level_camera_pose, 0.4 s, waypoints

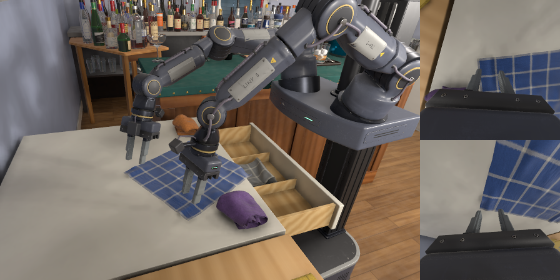R -209 470 705, -16 93 -33, 93 3 -37, 38. L -28 471 549, -20 96 -17, -60 1 80, 38. Base. Camera 1301, 2 49 87, 100 -4 0
R448618426484593467593503463038 L493618387480596483440501580038 B500500500

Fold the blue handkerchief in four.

R453613434498599485600502499038 L500613394481598495480501598038
